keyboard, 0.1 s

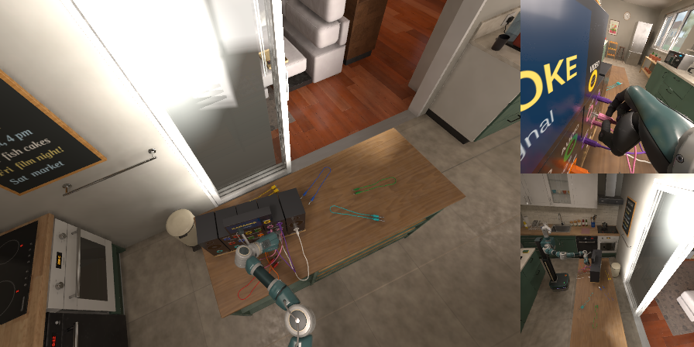R -100 1151 363, 14 84 52, 94 -28 20, 0, tips 18 35 106, 19 55 108, 7 45 63, -10 43 56, -22 42 51. Base. Camera 2213, -12 84 53, 99 14 0

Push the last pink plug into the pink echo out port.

> w1 x1
